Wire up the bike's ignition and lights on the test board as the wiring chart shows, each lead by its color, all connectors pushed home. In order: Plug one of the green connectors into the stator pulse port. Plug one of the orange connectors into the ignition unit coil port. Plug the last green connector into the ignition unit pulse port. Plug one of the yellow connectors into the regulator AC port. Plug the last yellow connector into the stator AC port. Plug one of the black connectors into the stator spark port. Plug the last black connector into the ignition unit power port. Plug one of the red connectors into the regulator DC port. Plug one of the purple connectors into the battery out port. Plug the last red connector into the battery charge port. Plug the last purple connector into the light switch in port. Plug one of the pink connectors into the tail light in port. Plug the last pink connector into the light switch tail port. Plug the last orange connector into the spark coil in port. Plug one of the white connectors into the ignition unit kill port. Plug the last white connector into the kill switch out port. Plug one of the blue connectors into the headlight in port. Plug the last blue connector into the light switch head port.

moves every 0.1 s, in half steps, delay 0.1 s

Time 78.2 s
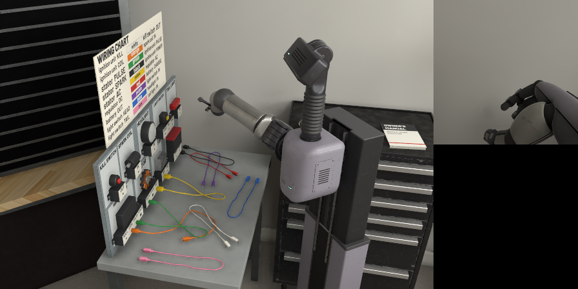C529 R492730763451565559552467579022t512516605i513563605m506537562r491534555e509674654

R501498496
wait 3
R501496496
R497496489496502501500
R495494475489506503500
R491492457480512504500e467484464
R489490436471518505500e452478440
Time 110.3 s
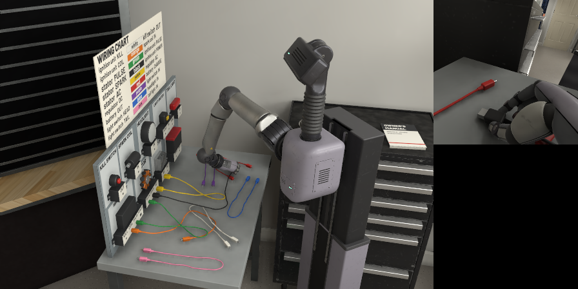C529 R519774687517577562597500474005t513527604i513553605m506537558r492534552e515673659

hold
Rm500500497r500500498
hold
R501486498m500500498r500501498
R501466498
R496440492502494501500
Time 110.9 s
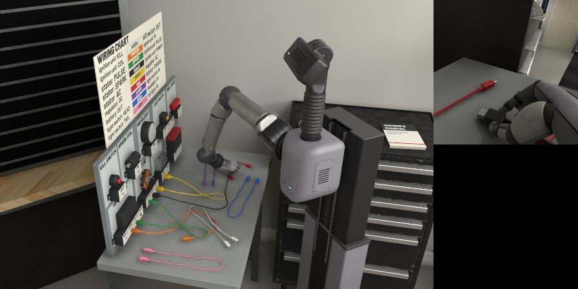C529 R519773687516577562597500474005t513527604i513553605m506537554r492534549e515673659

R492418485502486501500t502518493m500501499r500501498
R480412464503470499500e475408435
R464420436504454499500e467414420
R448440406505442497500
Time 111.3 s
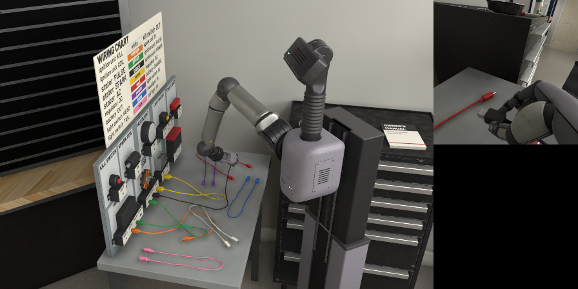C529 R517761684510576564599501483006t513527604i513553605m506537553r492535547e513662653

R432462384507440498500
R423480372504444499500
R418490369504448499500
R417496366504450501500
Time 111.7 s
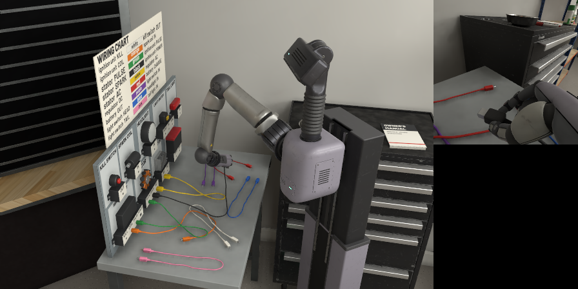C529 R506755666489574567599500515006t513527604i513553605m506538553r492535547e506654640

R418500364504452501500
R416502362504452501500
R416504362504454501500
R416504362504454501500
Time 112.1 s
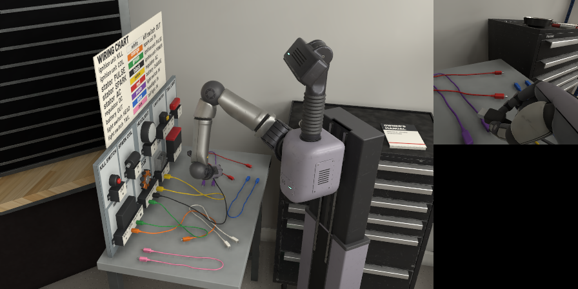C529 R492755645472572563591500541006t513527604i513553605m506538553r492535547e498656628

R416504362501454503500
R416502362501454503500
R416502362501454503500
R416502364501452503500
